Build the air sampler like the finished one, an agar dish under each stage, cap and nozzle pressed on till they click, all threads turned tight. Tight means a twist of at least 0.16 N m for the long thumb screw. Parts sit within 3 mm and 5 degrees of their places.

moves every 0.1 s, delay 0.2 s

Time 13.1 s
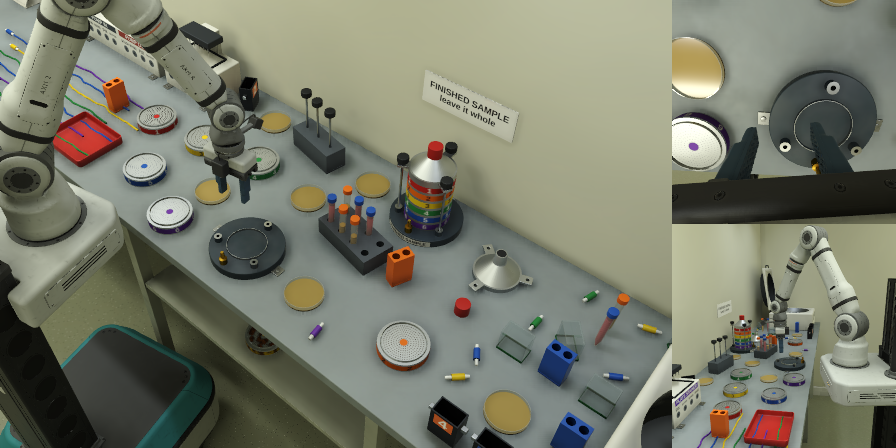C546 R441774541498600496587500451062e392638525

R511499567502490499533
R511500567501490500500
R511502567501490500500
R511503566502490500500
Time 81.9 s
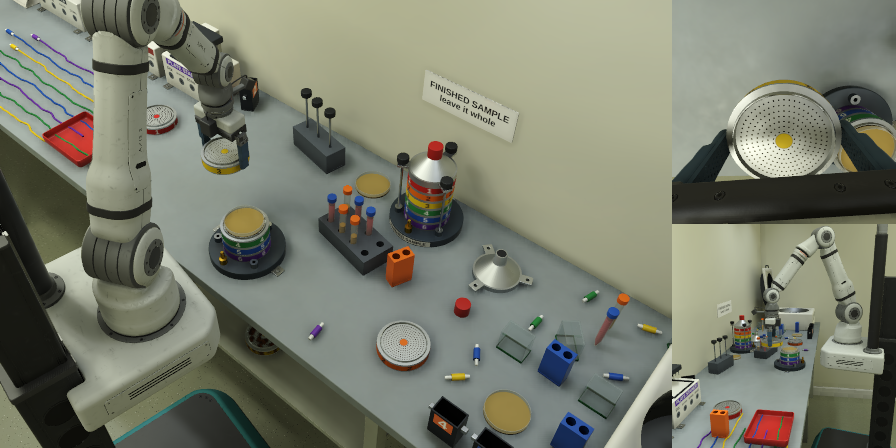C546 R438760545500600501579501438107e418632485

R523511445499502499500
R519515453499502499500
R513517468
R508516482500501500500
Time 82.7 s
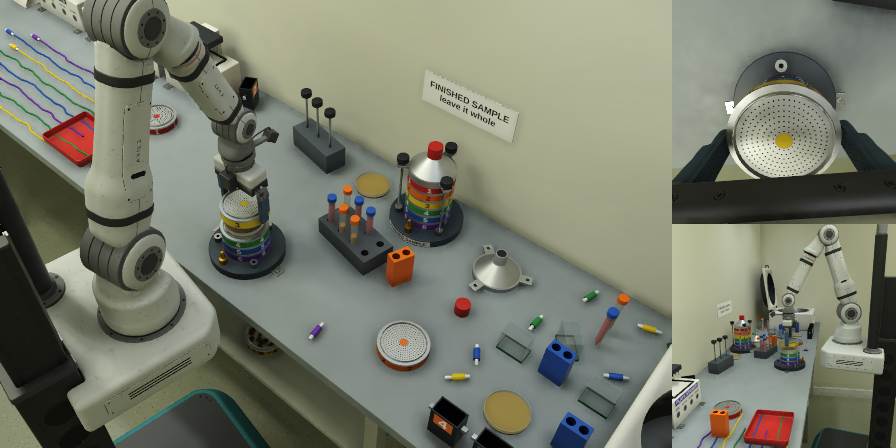C546 R449768518500600500576500435107e423630476

R497508495
R497513495
R498515498
R499513500
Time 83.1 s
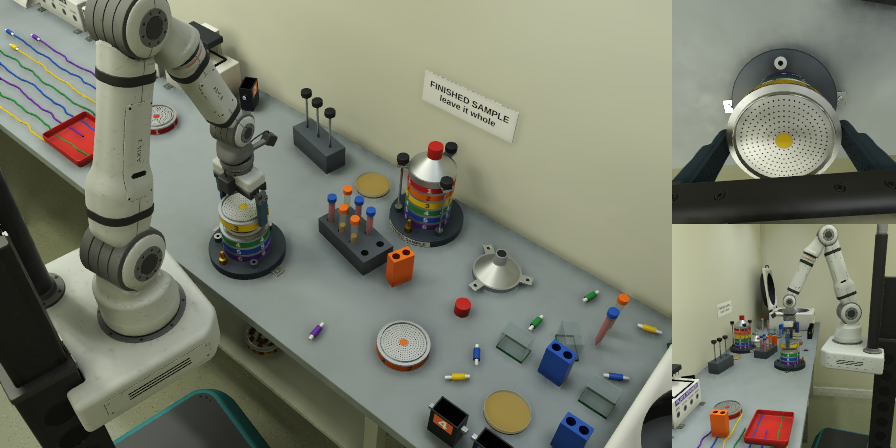C546 R448771516500600500576500435107e424630478

R500509500
R500506499
R500506500
R500504500
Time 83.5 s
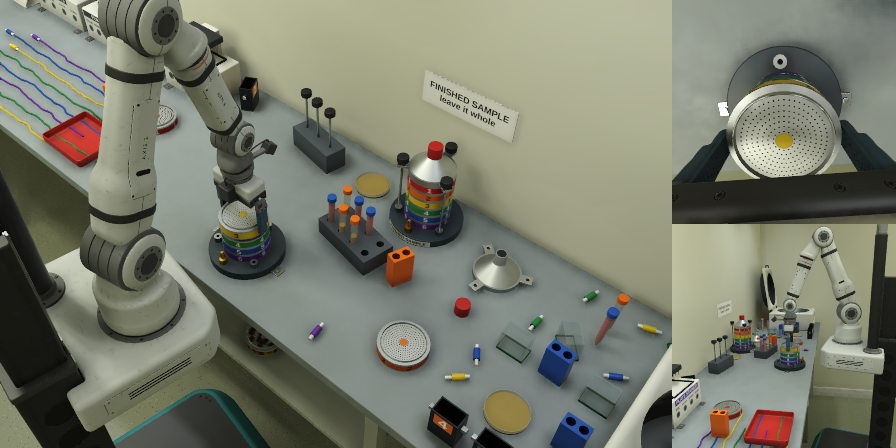C546 R447776516500600500576500435107e427632483

hold
hold
R500501500500500500510
hold
R500497500
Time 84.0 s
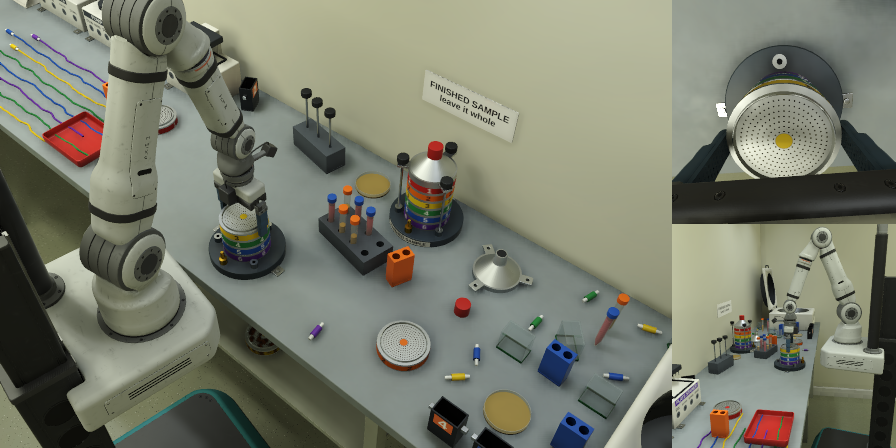C546 R447777516500600500576500435107e428633484

R500489500
R501481500
R501476501
R508471506
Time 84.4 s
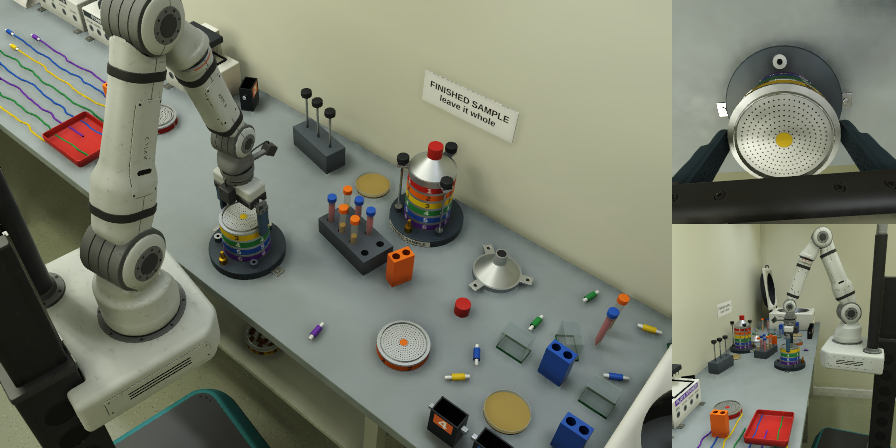C546 R447774516500600500576500435110e425631480

R519466514
R533466523500500500494
R544471531
R550480536
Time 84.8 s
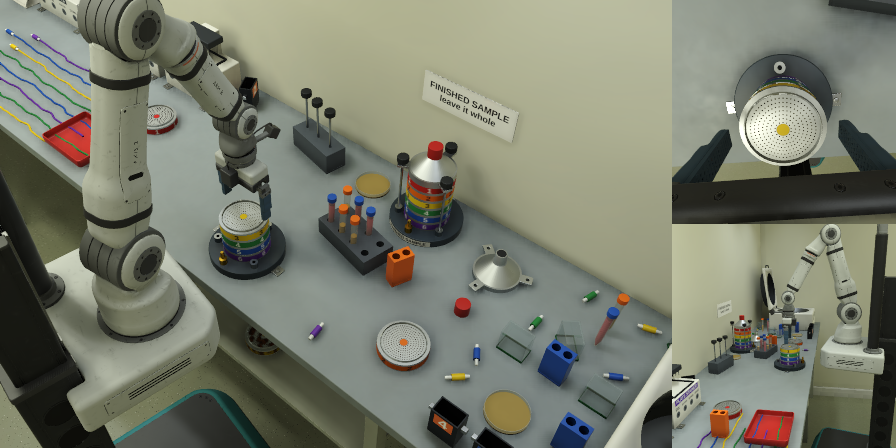C546 R453762520500600500576500435110e422628473

R553488539
R554495539
R554500539
R554505539
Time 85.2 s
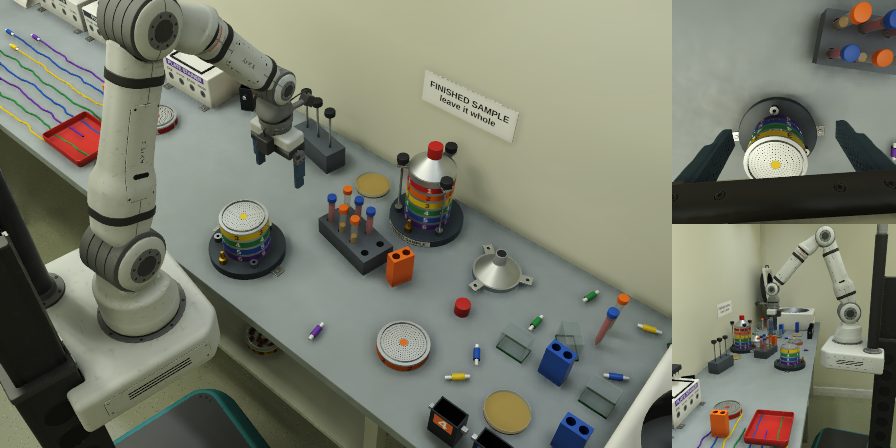C546 R473754535500600500576500435104e433633482

R554509539
R553515538
R551520537
R549527536
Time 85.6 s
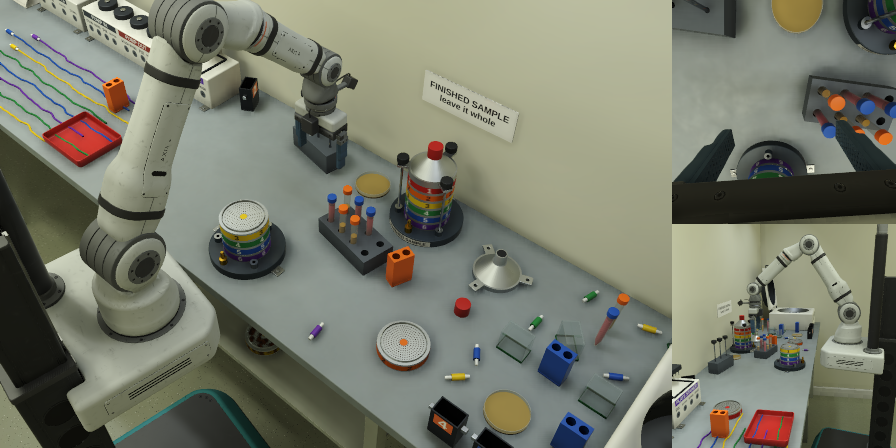C546 R495757551499600500576500435104e447645496

R546534534
R539541529
R529545522
R518542513
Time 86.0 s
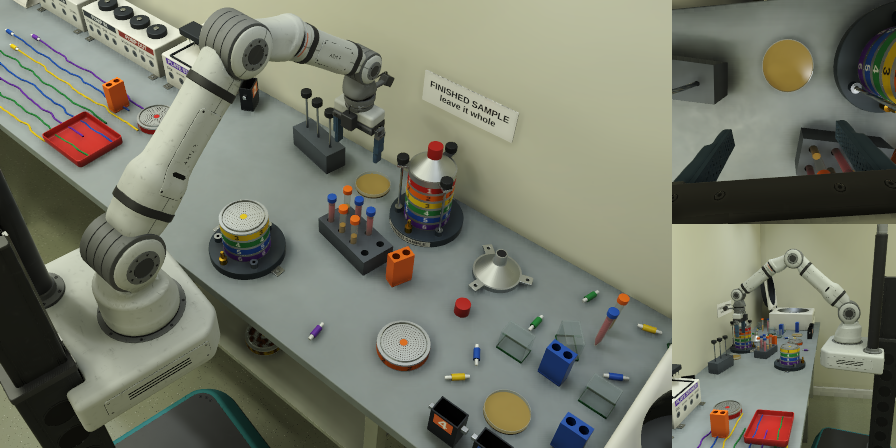C546 R515768565499600500576500435104e462664508

R509532506
R503519502
R500508501
hold
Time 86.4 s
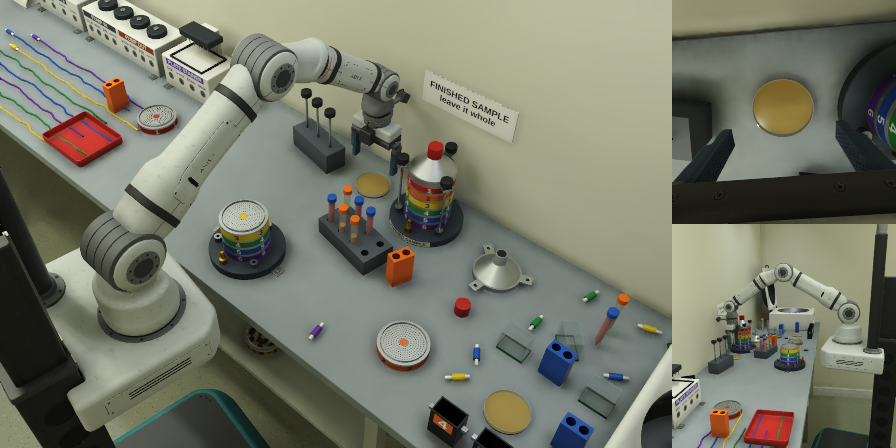C546 R522784570500600500576500435104e467675513

hold
hold
hold
R499506500
R499514500
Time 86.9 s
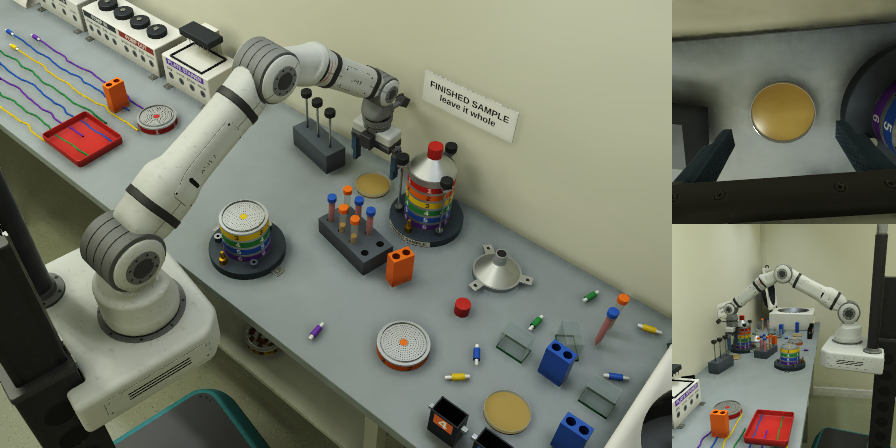C546 R522785570500600500576500435104e467676513

R499522500
R500525501
R499523500
R500518500
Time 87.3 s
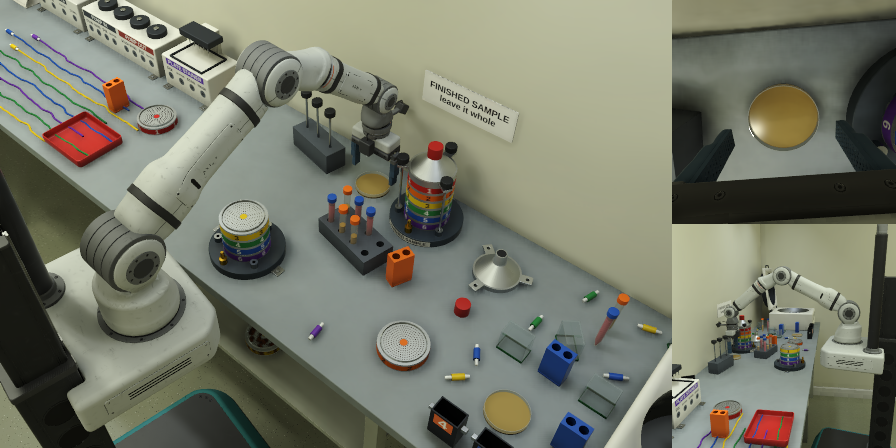C546 R521793570500600500576500435104e469680515

R500514500
R500511500500500500481
R500506500
hold
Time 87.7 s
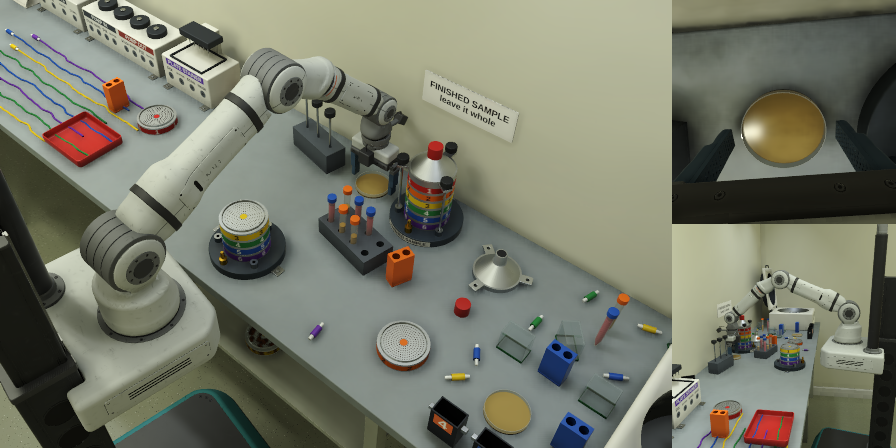C546 R521799570500600500576500435104e470684516

hold
hold
hold
R500499500
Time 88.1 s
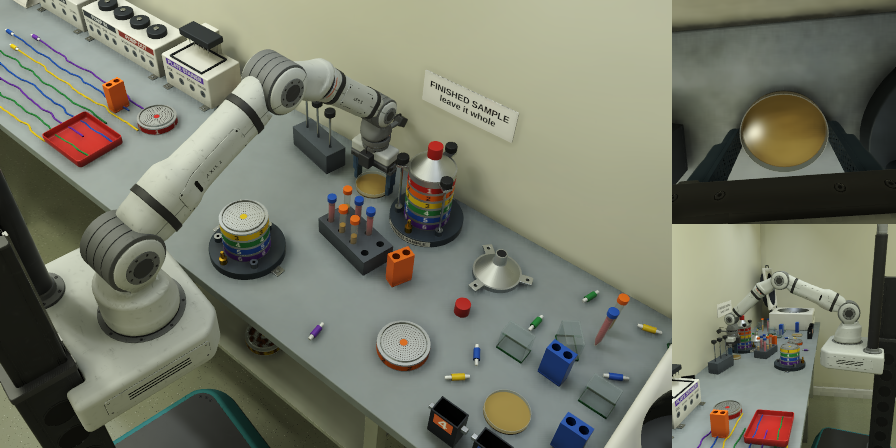C546 R521800570500600500576500435087e470684516

R499492500
R498483499
R495470496
R491460493
R484451488
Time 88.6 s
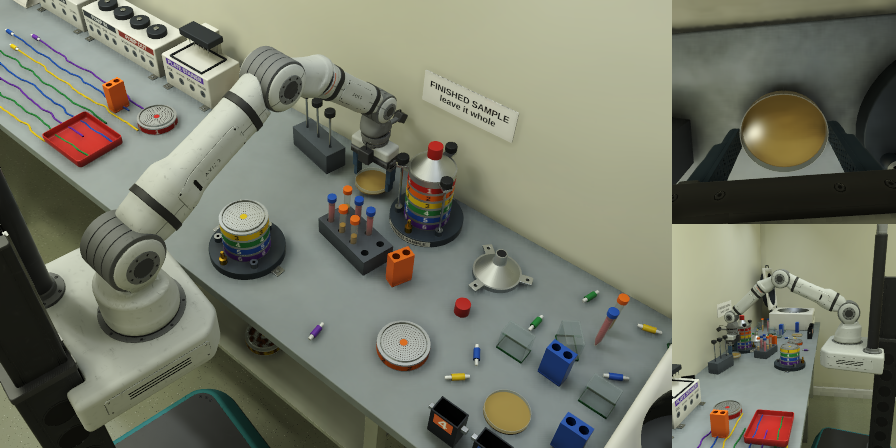C546 R520793570500600500576500435087e469680515

R476447483
R468449477
R463454474
R459460471
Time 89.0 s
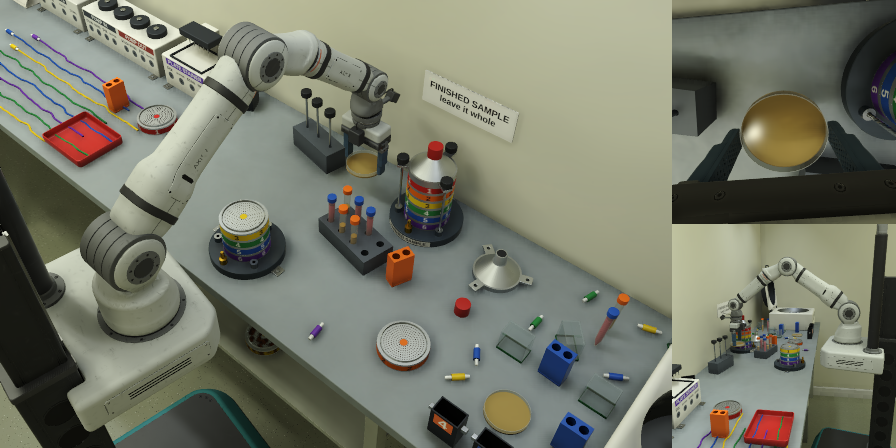C546 R512773563500600500576500435087e459661507

R456464469
R453469466
R451473465
R450478464
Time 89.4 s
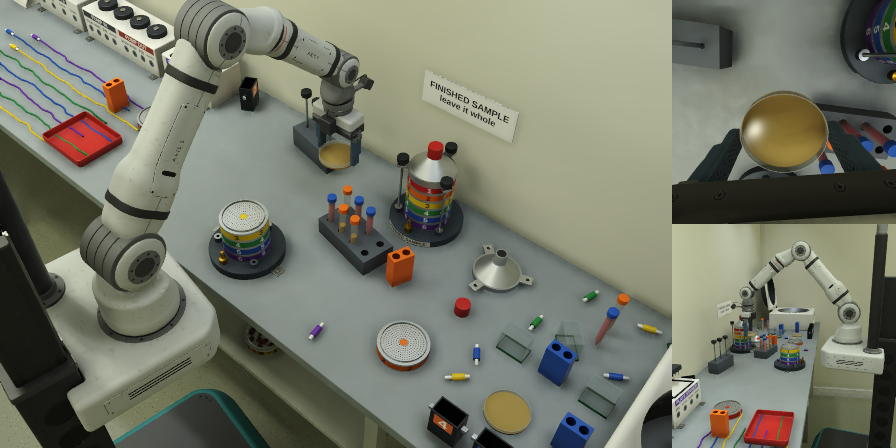C546 R494758551500600500576500435087e445643494

R449483463
R448488462
R447493463
R448501463
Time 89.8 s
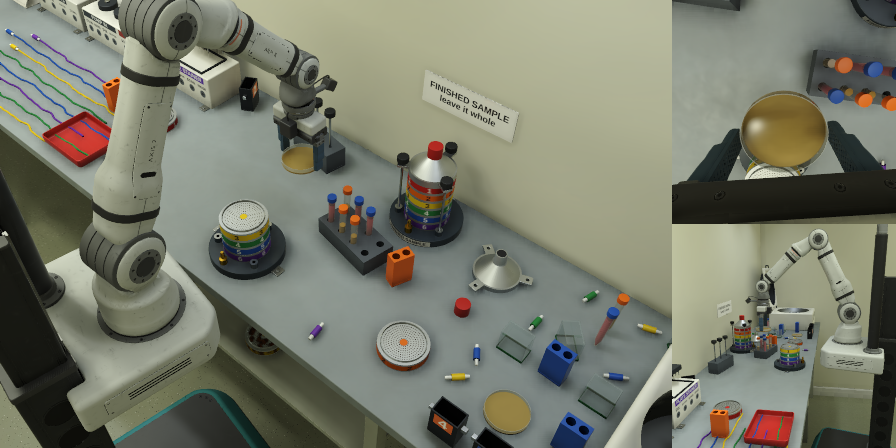C546 R474751536500600500576500435087e430632479

R449509464
R457520469
R467527476
R481527486
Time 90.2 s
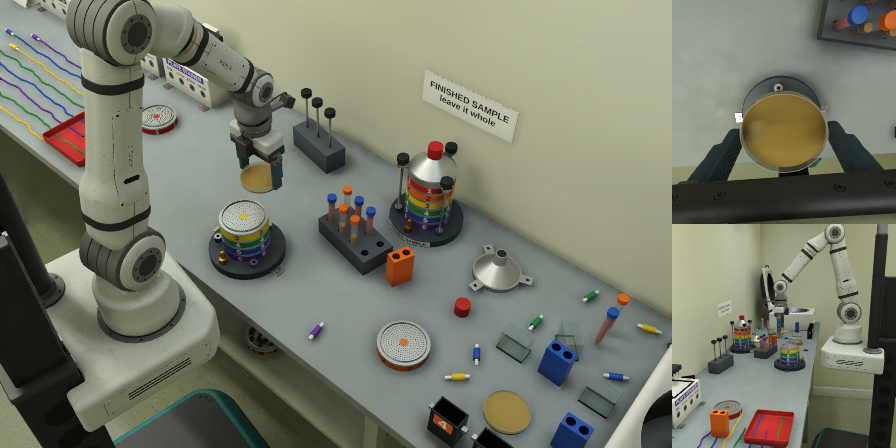C546 R456752523501600500576500435087e420627470

R491522494
R497512499
hold
hold
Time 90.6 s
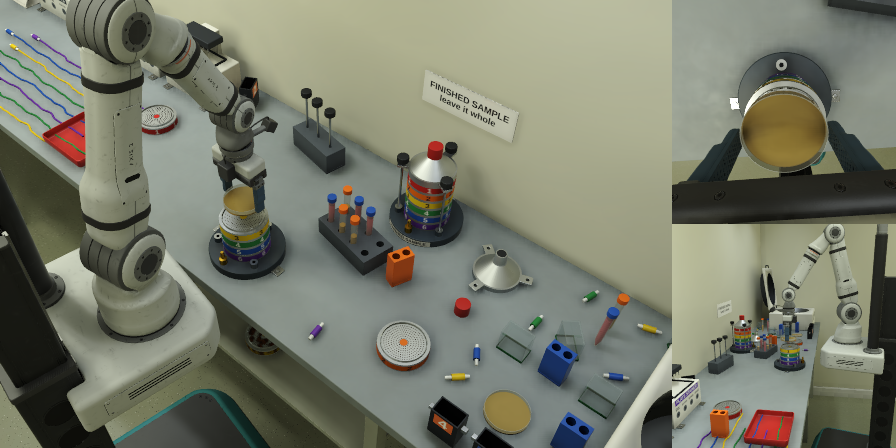C546 R448763518500600500576500435087e420628472

hold
R499504497
R497508495
R497513495
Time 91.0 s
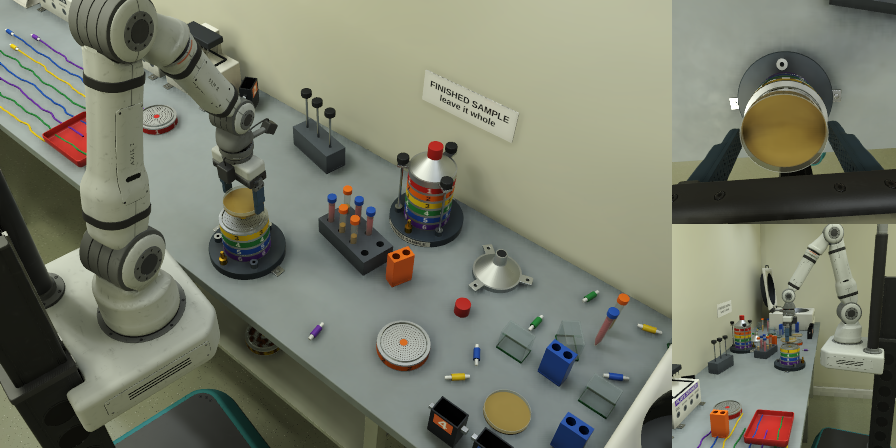C546 R448763517500600500576500435087e420628472

R499514498
R500513500
R500510500
R500508500
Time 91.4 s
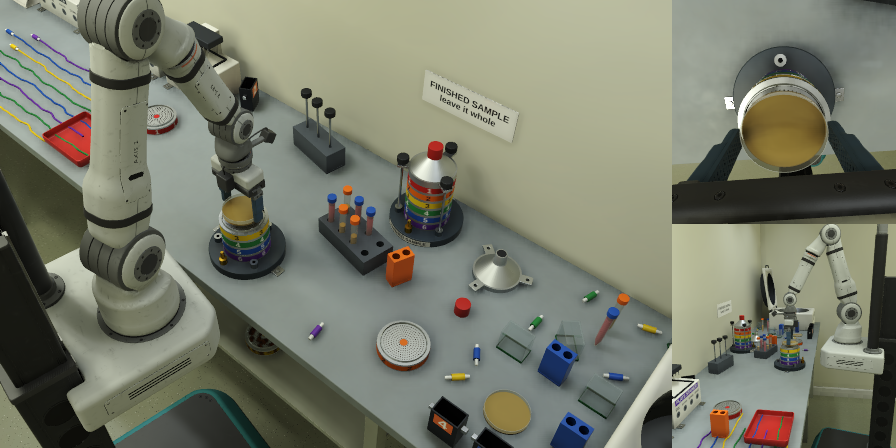C546 R448768516500600500576500435087e423629476

R500506500
R500504500
hold
hold
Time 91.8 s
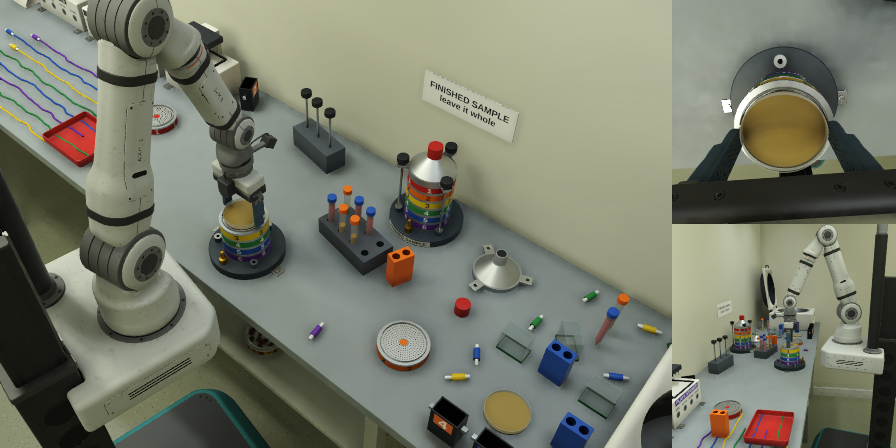C546 R448771516500600500576500435087e424630478

R500500500500501500512
hold
R500500500500500500500
hold
hold
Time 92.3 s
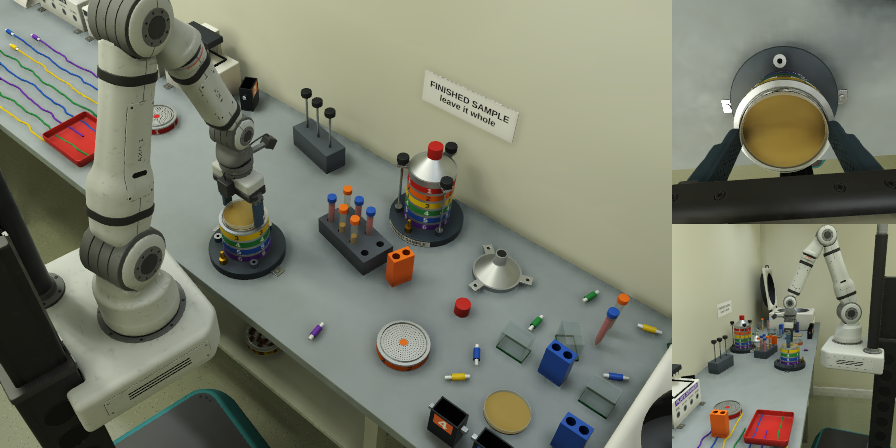C546 R448771516500600500576500435095e424630478

hold
R500496500
R500489500
R504484496
R510484491500499500500
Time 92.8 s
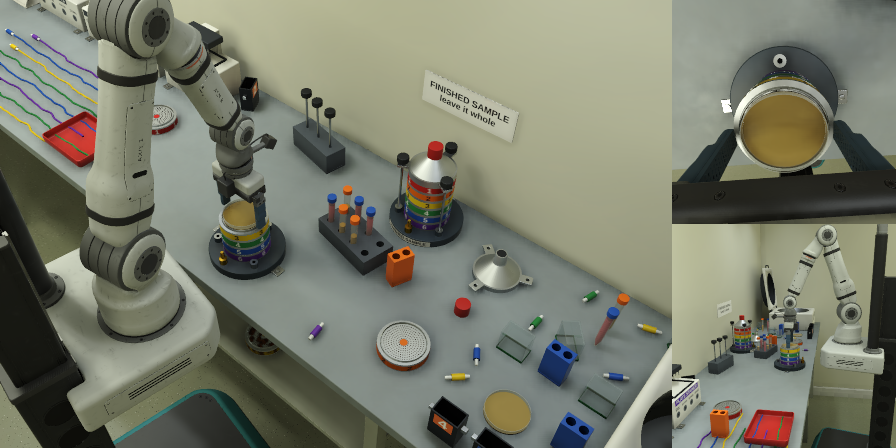C546 R448770516500600500576500435099e423630477

R520487482500497500500
R532490473500496500500
R542494463500495500511
R549497458499494499500
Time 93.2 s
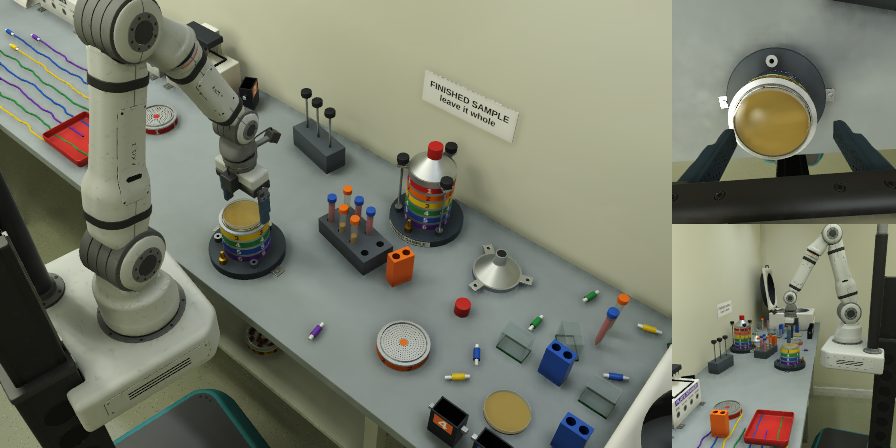C546 R453764511500600500578500437099e422628469

R551501455499494499500
R552504455499494499500
R552506454500494499500
R552508454499493499500
